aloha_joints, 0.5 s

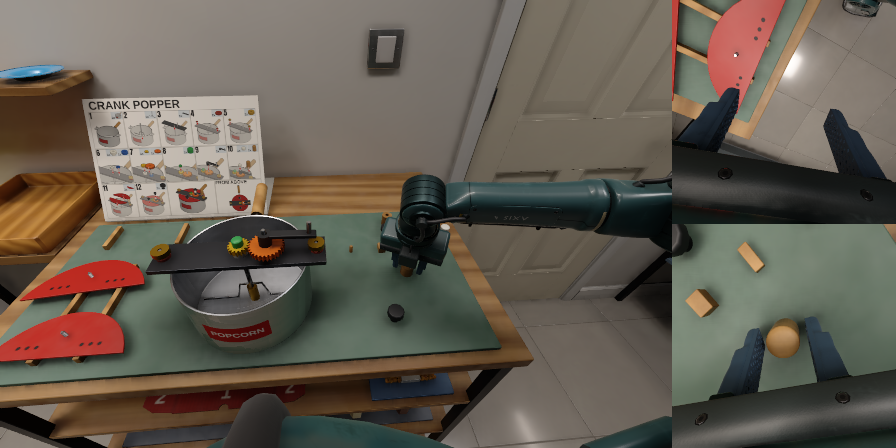R joints 83 54 -96 115 -115 84 100, 450 -251 876, 23 -17 -96, -59 -81 0, 38. L joints 138 77 -126 117 -76 95 -48, 364 360 1032, 0 -1 -100, -100 -8 0, 78. Torso joints 376. Base. Head -13 41. Camera 112 -19 1313, 74 -17 -65, -23 -97 0
[2.410, 1.347, -2.199, 2.046, -1.328, 1.661, -0.833, 0.71, 1.445, 0.944, -1.674, 2.012, -2.014, 1.465, 1.753, 0.35, 0.376, 0.000, 0.000, 0.000, -0.229, 0.708]

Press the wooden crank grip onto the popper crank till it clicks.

[2.410, 1.347, -2.199, 2.046, -1.328, 1.661, -0.833, 0.71, 1.425, 0.943, -1.603, 1.810, -1.688, 1.446, 1.508, 0.35, 0.376, 0.000, 0.000, 0.000, -0.227, 0.708]
